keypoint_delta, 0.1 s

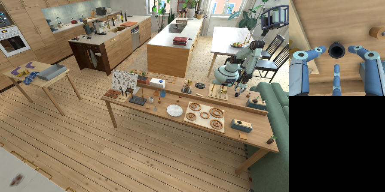R 1208 1158 1324, 0 100 0, 50 0 -87, 66, tips 0 -41 147, 36 21 146, -36 20 147. Base. Camera 1236, -3 66 75, 100 5 0

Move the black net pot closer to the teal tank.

R500518500504499491495499506t500505500i496498500m504498500 B500500500
